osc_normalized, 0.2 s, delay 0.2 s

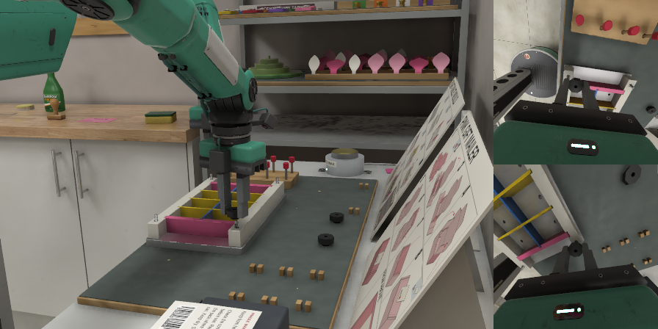R 489 58 914, -1 -1 -100, 95 -30 -1, 26. L 350 345 928, 0 0 -100, 100 -3 0, 26. Base. Camera 800 -799 1231, -31 92 -25, 95 31 -4

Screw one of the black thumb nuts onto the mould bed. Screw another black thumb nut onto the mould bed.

[0.000, 0.000, 0.000, 0.000, 0.000, 0.000, 1.00, -0.015, -0.001, -0.031, -0.001, 0.000, 0.055, 1.00, 0.000, 0.000, 0.000]
